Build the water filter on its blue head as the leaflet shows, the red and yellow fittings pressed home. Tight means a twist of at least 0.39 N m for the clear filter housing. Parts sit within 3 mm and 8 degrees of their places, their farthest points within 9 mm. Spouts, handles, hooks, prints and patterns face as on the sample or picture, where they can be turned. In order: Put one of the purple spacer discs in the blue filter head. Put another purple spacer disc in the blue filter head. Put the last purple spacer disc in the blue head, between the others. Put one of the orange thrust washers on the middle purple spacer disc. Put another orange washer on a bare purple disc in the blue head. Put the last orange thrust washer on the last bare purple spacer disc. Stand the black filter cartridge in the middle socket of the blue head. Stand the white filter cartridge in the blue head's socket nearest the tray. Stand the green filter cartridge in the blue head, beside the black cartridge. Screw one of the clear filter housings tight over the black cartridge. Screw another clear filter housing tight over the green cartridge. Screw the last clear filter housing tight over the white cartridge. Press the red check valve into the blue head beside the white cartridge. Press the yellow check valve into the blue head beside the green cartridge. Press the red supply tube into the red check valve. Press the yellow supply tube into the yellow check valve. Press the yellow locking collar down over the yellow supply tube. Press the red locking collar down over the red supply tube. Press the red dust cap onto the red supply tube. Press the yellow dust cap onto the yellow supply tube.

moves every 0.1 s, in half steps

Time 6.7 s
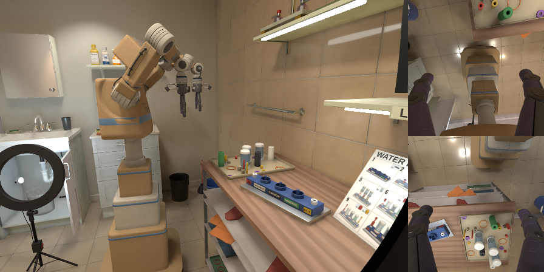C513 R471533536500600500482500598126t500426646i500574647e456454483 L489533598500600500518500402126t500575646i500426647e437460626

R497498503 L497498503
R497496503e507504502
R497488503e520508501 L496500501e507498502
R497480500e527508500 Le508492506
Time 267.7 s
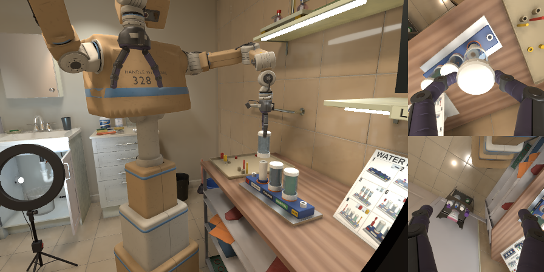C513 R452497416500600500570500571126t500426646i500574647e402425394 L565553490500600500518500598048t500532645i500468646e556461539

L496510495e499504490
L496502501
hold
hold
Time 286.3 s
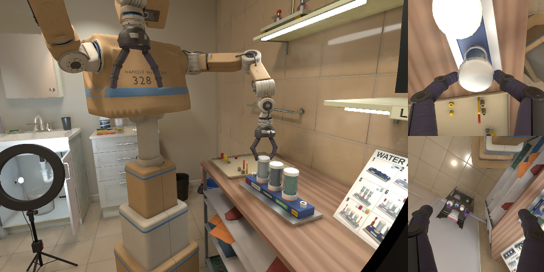C513 R452497416500600500570500571126t500426646i500574647e402425394 L565580490500600500401500486049t500533646i500467646e555472529

Lt500501500i500499500
Lt500503500i500497500
Lt500505500i500496500
Lt500506500i500495500
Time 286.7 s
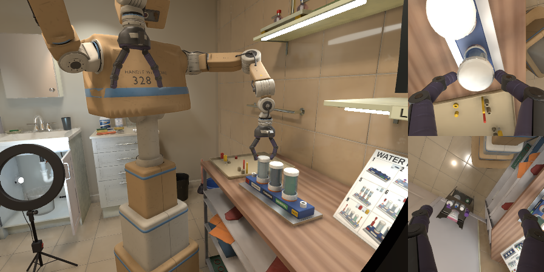C513 R452497416500600500570500571126t500426646i500574647e402425394 L565580490500600500401500490057t500537646i500464647e555472529

hold
Lt500502500
L497496500499498498500i500499500
L497494500499484498500
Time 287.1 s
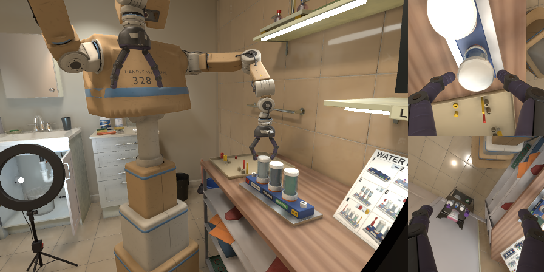C513 R452497416500600500570500571126t500426646i500574647e402425394 L565580490500600500401500488063t500540646i500461647e555472529

L497490500500464500500
L496492501500432500500
L497494500500406500500
L498496501500390500500
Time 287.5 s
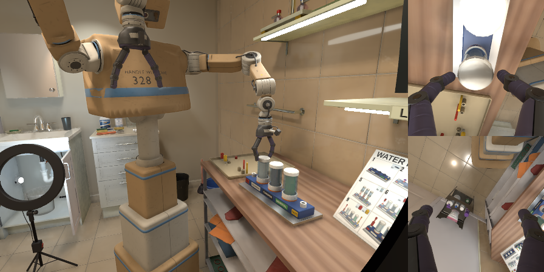C513 R452497416500600500570500571126t500426646i500574647e402425394 L565579490500600500420500440063t500540646i500461647e556474531

L498496501500390500500
L497496503500390500500
L496498501500390500500
L497498500500388500500e498514501
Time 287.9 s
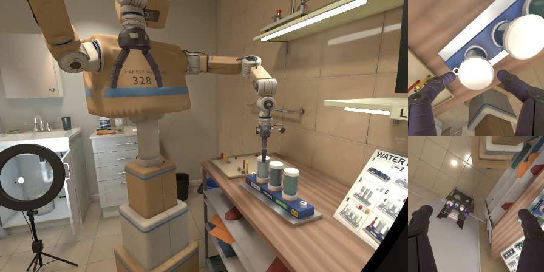C513 R452497416500600500570500571126t500426646i500574647e402425394 L565579490500600500486500401063t500540646i500461647e556478534

L497498500500390500500
L497496500500390500500
L497496503500386500500
L497496503501388502500
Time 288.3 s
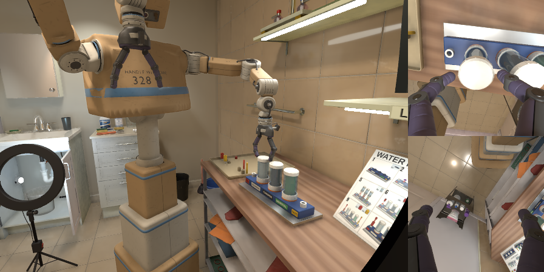C513 R452497416500600500570500571126t500426646i500574647e402425394 L565579490500600499560500420063t500540646i500461647e556481535

L497498500501388502500
L497498500502390499500
L497498500502388499500
L496496501500388500500
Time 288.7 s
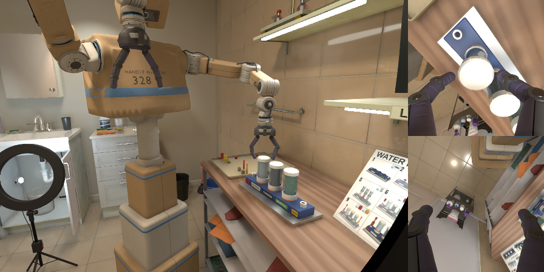C513 R452497416500600500570500571126t500426646i500574647e402425394 L565579490500600500599500485063t500540646i500461647e556485536

L496496501500386500500
L497496503500390500500e499508496
L498496501500390500500
L498496501500390500500
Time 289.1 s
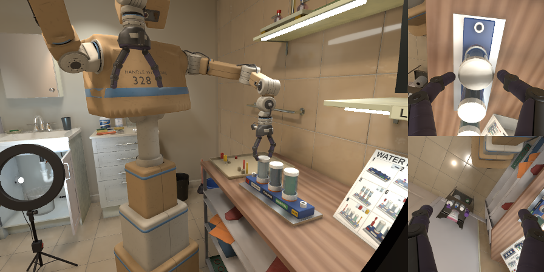C513 R452497416500600500570500571126t500426646i500574647e402425394 L565579490500600500580500559063t500540646i500461647e555487537

L496498501500392500500e499504493
L497502500500416500500
L497504500500444500500
L498502501500470500500
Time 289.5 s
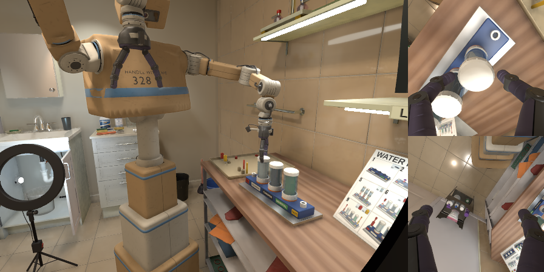C513 R452497416500600500570500571126t500426646i500574647e402425394 L565580490500600500539500592063t500540646i500461647e555488537

hold
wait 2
Lt500495500i500505500
hold
Lt500495500i500505500
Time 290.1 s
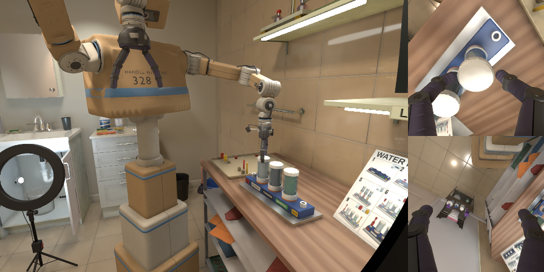C513 R452497416500600500570500571126t500426646i500574647e402425394 L565580490500600500537500593057t500537646i500463647e555488537

Lt500495500i500505500
Lt500495500i500505500
Lt500499500i500502500
Lt500494499i500509499
Lt500489497i500517496
Lt500486497i500521495
hold
L496496501500516500500t500485497i500521495
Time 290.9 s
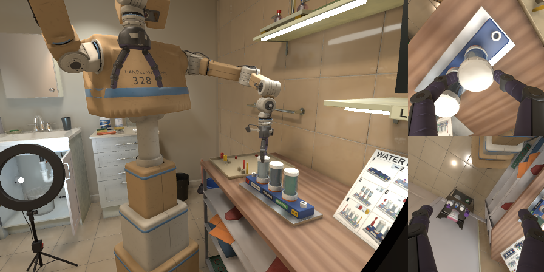C513 R452497416500600500570500571126t500426646i500574647e402425394 L565580490500600500538500592049t500533646i500467647e555488537

L496496501500548500500
L496498501500578500500
L496496501500602500500
L496496501500612500500
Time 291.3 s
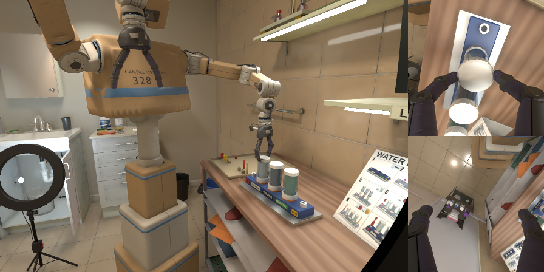C513 R452497416500600500570500571126t500426646i500574647e402425394 L565580490500600500582500557049t500533646i500467647e555487537

L494498500500616500500
L494498500499616498500
L496498501500618500500e501478486
L496496501500618500500
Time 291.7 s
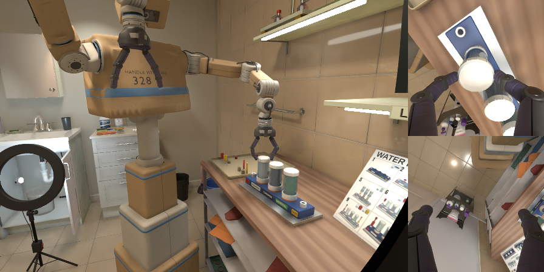C513 R452497416500600500570500571126t500426646i500574647e402425394 L565580490500600500598500479049t500533646i500467647e556484536

L496496501500616500500
L496498501500618500500
L496498501500618500500
L496496501500616500500
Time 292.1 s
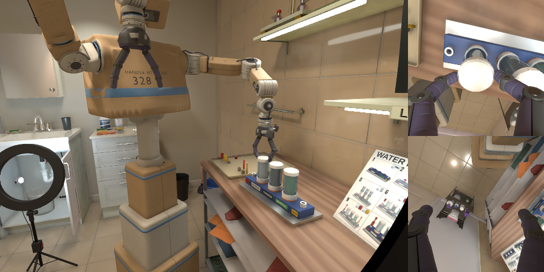C513 R452497416500600500570500571126t500426646i500574647e402425394 L565580490500600500552500414049t500533646i500467647e556480534

L496498501500614500500
L496498501500610500500
L494496502500594500500e497480487
L496496501500568500500
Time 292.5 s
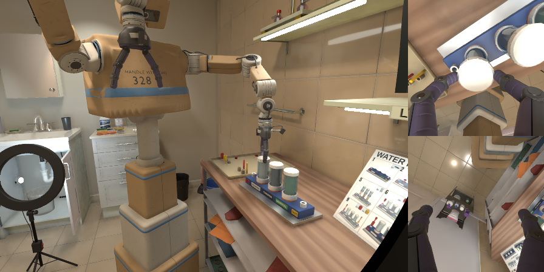C513 R452497416500600500570500571126t500426646i500574647e402425394 L565580490500600500483500402049t500533646i500467647e556476532

L496498501500534500500
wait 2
L496496501500500500500
Lt500476493i500533489
Lt500466486i500547478
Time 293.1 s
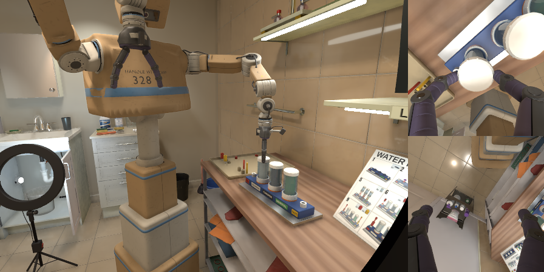C513 R452497416500600500570500571126t500426646i500574647e402425393 L565580490500600500474500403049t500533646i500467646e556475531

L496498501500524500500t500465486i500548477
L494496502500566500500t500465486e499502496
L495496504500576500500
L495496504500548500500i500549476
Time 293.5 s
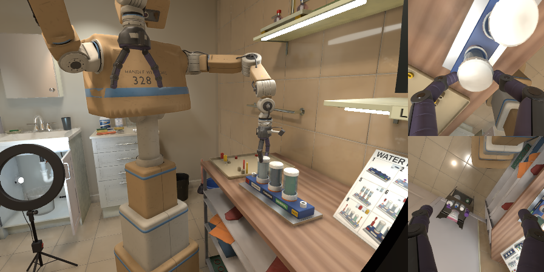C513 R452497416500600500570500571126t500426646i500574647e402425394 L565580490500600500441500419048t500532646i500467646e556475531

hold
hold
L497496503500510500500
L497496503500514500500
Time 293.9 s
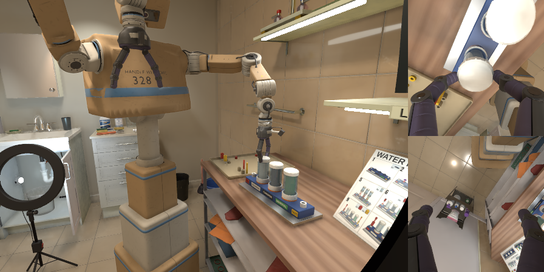C513 R452497416500600500570500571126t500426646i500574647e402425394 L565580490500600500439500421048t500532646i500467646e556475531

L494496502500514500500
hold
hold
L497496503500504500500
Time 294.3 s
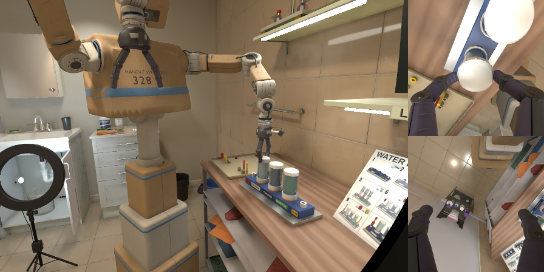C513 R452497416500600500570500571126t500426646i500574647e402425394 L565580490500600500438500421048t500532646i500467646e556475531

L497496503500502500500t500473491i500539485
Lt500491498i500514497
Lt500501500i500499500
Lt500503500i500497500
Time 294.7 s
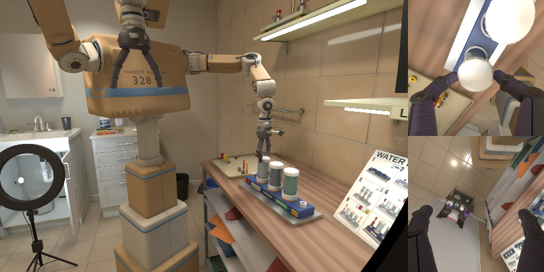C513 R452497416500600500570500571126t500426646i500574647e402425394 L565580490500600500439500421052t500534646i500466647e556475531

L496496501500504500500t500504500i500495500
Lt500505500i500495500
Lt500505500
L498498501t500503500i500498500
L498498501500498500500
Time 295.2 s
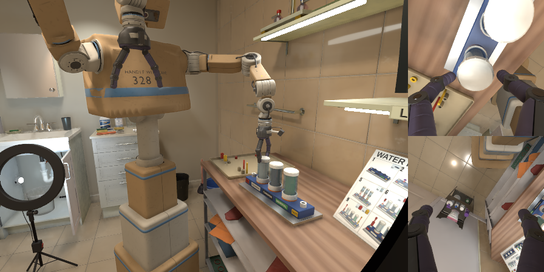C513 R452497416500600500570500571126t500426646i500574647e402425394 L565580490500600500438500422062t500540646i500461647e556475531

L497494503500484500500
L496490501500468500500
L497492503500452500500
L497494500499438498500
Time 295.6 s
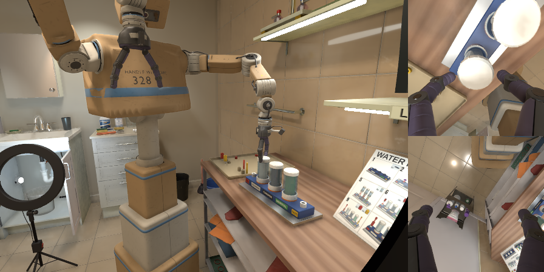C513 R452497416500600500570500571126t500426646i500574647e402425394 L565579490500600500454500411062t500540646i500461647e556475532

L498494501500422500500
L497492500500412500500
L498494501500406500500
L496494501500404500500
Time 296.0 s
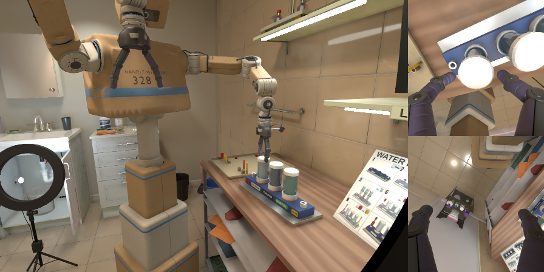C513 R452497416500600500570500571126t500426646i500574647e402425394 L565579490500600500512500401062t500540646i500461647e556478534

L497494503500406500500
L498492501500406500500
L498494501500414500500
L497494500500430500500
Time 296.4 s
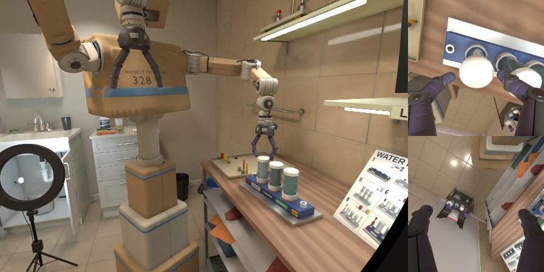C513 R452497416500600500570500571126t500426646i500574647e402425394 L565578490500600499569500428062t500540646i500461647e556481536

L496496501502458499500
hold
L497496500500498500500
hold
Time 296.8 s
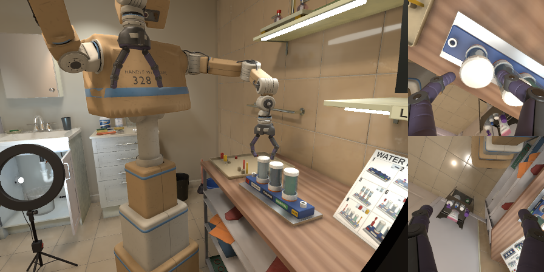C513 R452497416500600500570500571126t500426646i500574647e402425394 L565578490500600500582500442062t500540646i500461647e556482536

hold
L495486504t500494500i500506500
L495472510t500488500i500512500
L487462530t500488500i500512500e506474532
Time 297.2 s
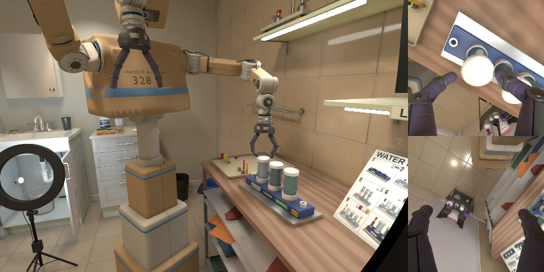C513 R452497416500600500570500571126t500426646i500574647e402425394 L565575491500600500582500442053t500535646i500465647e556481538

L478462557t500497499i500505499
L469476583t500486496i500521494
L464496595t500496499i500507499
L461512601t500485496i500520494
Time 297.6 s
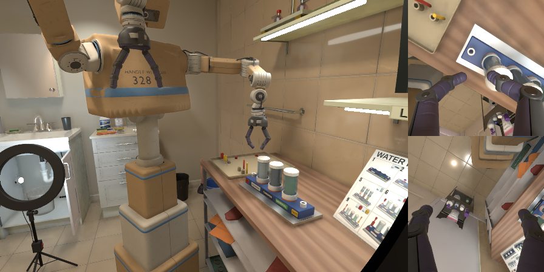C513 R451497416500600500570500571126t500426646i500574647e402425393 L560571505500600499582499442024t500522644i500482644e557477553

L462520600t500504502i500493503
L462524602
L462524600
L461524601
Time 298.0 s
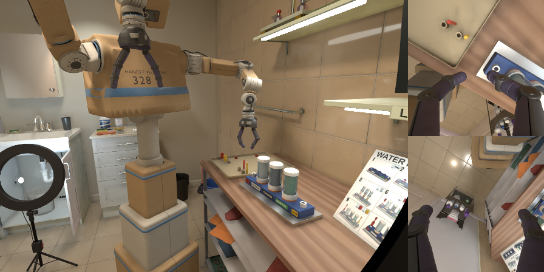C513 R452497416500600500570500571126t500426646i500574647e402425393 L552576526500600500582500442032t500525645i500477646e553479572

L461524601
L461524604
L461524601500498500500
L462524600
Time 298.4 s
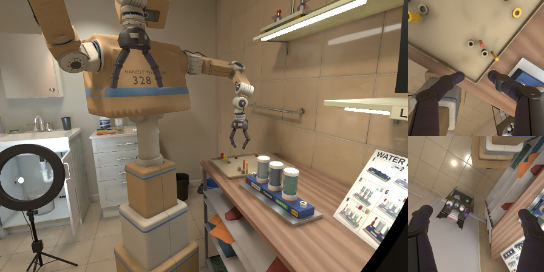C513 R452497417500600500570500571126t500426646i500574647e402425393 L545582547500600500582500443034t500526646i500475647e544478590

L462524600
L462524602
L462524602e444478554
L461524601
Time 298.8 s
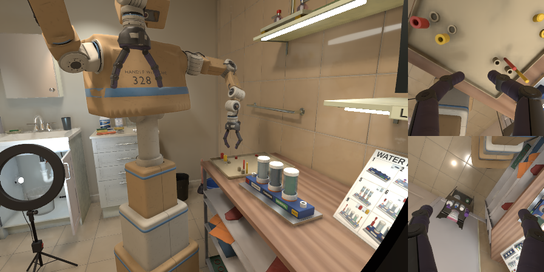C513 R452497416500600500570500571126t500426646i500574647e402425394 L538587567500600500582500443034t500526646i500475647e533474602

L461524601
L463524597e482476513
L464528598e502482496
L467530587e516498488
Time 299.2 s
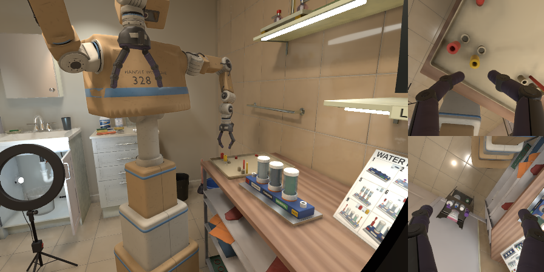C513 R452497417500600500570500571126t500426646i500574647e403425393 L530593588500600500582500443034t500526646i500475647e528470606

L472532575e521516484
L483530547e522524483
L489526521e521526484
hold
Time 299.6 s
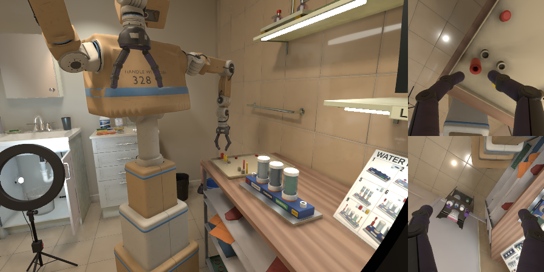C513 R452497417500600500570500571126t500426646i500574647e403425393 L527600599500600500582500443034t500526646i500475647e532474603

L497502500
hold
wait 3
L499498498
hold
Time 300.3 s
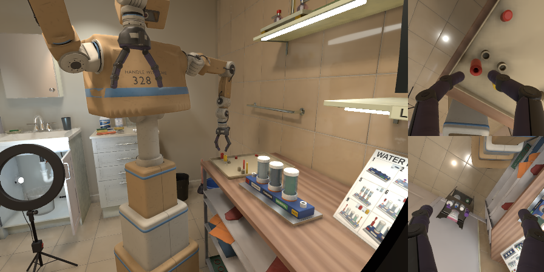C513 R452497416500600500570500571126t500426646i500574647e402425393 L527601599500600500582500443034t500526646i500475647e533474602

hold
L497498500
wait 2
L497506500
L497516500
L496526498
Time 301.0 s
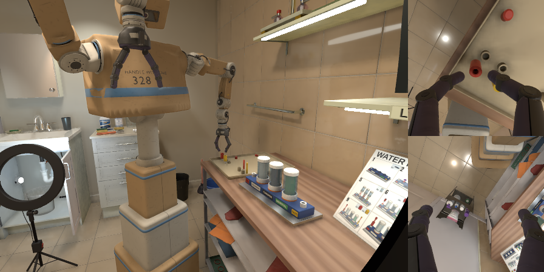C513 R452497416500600500570500571126t500426646i500574647e402425393 L527603598500600499582500443034t500526646i500475647e534477601

L496530501
L496526501502500499500
L497516500
L497506500
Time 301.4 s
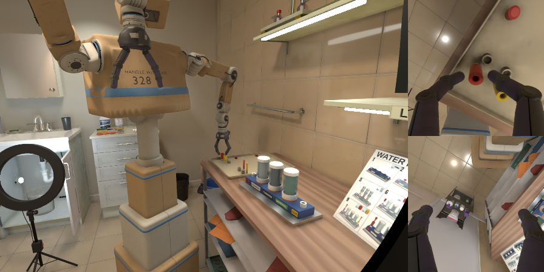C513 R452497416500600500570500571126t500426646i500574647e402425393 L527608599500600500582500443034t500526646i500475647e536483598

hold
L497498500
Lt500496500i500505500
hold
Lt500496500i500505500
